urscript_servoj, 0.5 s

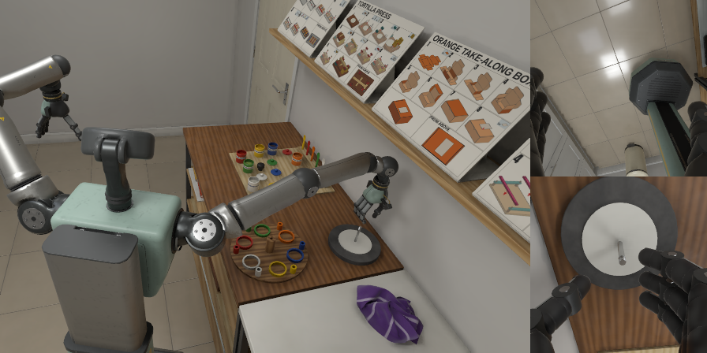R joints -58 131 -22 25 -34 86 -20, 448 -803 177, -2 3 -100, -41 91 3, 44, tips 0 -35 145, 23 27 146, 0 27 146, -23 27 146. L joints -18 146 21 88 -83 53 -158, 489 412 320, 0 0 -100, 0 -100 0, 126, tips 0 76 145, 23 -74 147, 0 -74 147, -23 -74 147. Torso joints 687. Base. Camera -695 -384 1104, 82 0 -58, 9 -99 12
servoj([-1.0193, 2.2876, -0.3894, 0.4365, -0.5922, 1.5040, -0.3556]) # right
rq_move(165) # right
set_thumb([0.000, -0.035, 0.145]) # right
set_index([0.023, 0.027, 0.146]) # right
set_middle([0.000, 0.027, 0.146]) # right
set_ring([-0.023, 0.027, 0.146]) # right
servoj([-0.3065, 2.5539, 0.3699, 1.5419, -1.4557, 0.9205, -2.7604]) # left
rq_move(0) # left
set_thumb([0.000, 0.076, 0.145]) # left
set_index([0.023, -0.074, 0.147]) # left
set_middle([0.000, -0.074, 0.147]) # left
set_ring([-0.023, -0.074, 0.147]) # left
set_torso([0.687])
set_base([0.000, 0.000, 0.0000])

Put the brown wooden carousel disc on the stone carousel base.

servoj([-1.0157, 2.2846, -0.3847, 0.4384, -0.5923, 1.4971, -0.3538]) # right
rq_move(192) # right
set_thumb([0.000, -0.024, 0.144]) # right
set_index([0.023, 0.023, 0.146]) # right
set_middle([0.000, 0.023, 0.146]) # right
set_ring([-0.023, 0.023, 0.146]) # right
servoj([-0.3083, 2.5548, 0.3700, 1.5406, -1.4556, 0.9211, -2.7606]) # left
set_base([0.000, 0.000, 0.0005])
